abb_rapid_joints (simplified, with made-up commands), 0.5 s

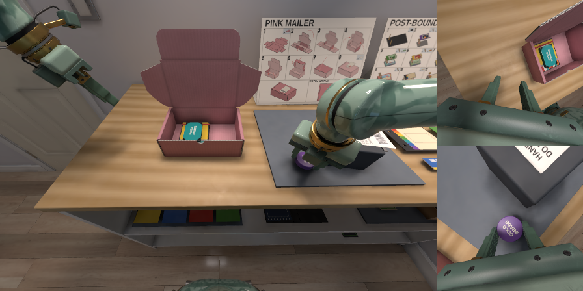R joints 133 51 -113 135 117 -105 155, 452 -237 885, 25 -19 -95, -64 -76 -1, 49. L joints 116 61 -75 100 139 -110 43, 560 284 1005, 21 -31 -93, -57 -81 14, 40. Torso joints 177. Base. Head 0 49. Camera 221 0 1206, 66 0 -75, 0 -100 0
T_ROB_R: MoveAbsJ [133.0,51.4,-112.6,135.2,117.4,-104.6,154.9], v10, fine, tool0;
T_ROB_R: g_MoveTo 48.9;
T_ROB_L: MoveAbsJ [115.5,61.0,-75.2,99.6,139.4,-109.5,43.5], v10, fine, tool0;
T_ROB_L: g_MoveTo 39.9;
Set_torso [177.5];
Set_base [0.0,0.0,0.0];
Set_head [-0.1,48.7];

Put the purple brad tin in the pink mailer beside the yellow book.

T_ROB_R: MoveAbsJ [138.4,49.1,-103.0,125.2,129.5,-108.4,131.0], v200, fine, tool0;
T_ROB_R: g_MoveTo 39.1;
Set_base [0.0,-0.2,0.0];
